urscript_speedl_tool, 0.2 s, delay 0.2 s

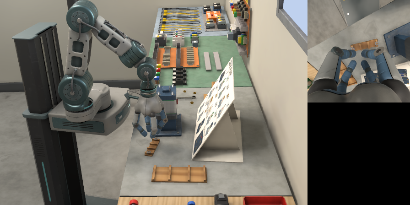R -53 817 1402, 0 100 1, 97 0 26, 28, tips 0 -24 157, 23 0 157, 0 23 157, -23 0 157. Base. Camera 1713, -2 44 90, 100 5 0

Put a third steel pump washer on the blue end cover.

speedl(in_tool([-0.018, -0.018, 0.061, -0.05, 0.00, -0.08]), a=5)
rq_move(210)
set_thumb([0.000, 0.000, 0.000])
set_index([0.000, 0.000, 0.000])
set_middle([0.000, 0.000, 0.000])
set_ring([0.000, 0.000, 0.000])
set_base([0.000, 0.000, 0.00])
